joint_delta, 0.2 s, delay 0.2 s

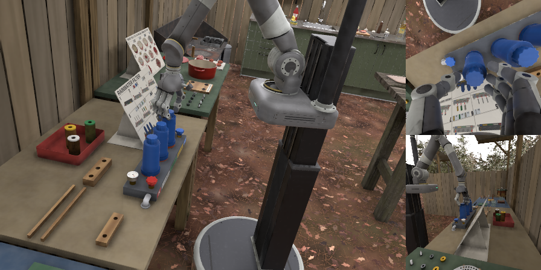R joints 0 29 -13 125 5 32 -81, 484 -91 210, 0 -1 -100, 65 76 0, 56, tips 0 -40 176, 30 38 178, 0 39 178, -30 39 178. Torso joints 932. Base. Camera 476 1195 813, -10 -87 -48, -99 5 12

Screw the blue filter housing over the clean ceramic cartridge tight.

R614496628494365501113501t500500500i500500500m500501500r500500500
